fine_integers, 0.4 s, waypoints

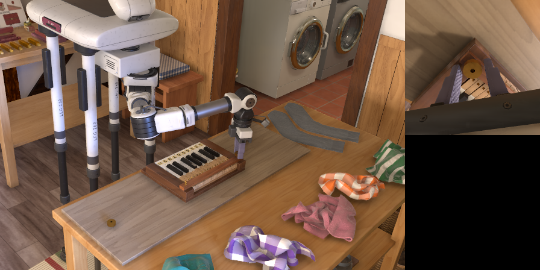R 680 112 87, 0 0 -100, 84 -53 0, 35. Base. Camera 1625 -1131 1043, -58 64 -50, 71 70 7
67957,11206,8650,-27511,-15145,-6,3489,0,0,0

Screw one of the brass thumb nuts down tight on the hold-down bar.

68004,11236,8602,-17866,-25813,12,3489,-5,7,1
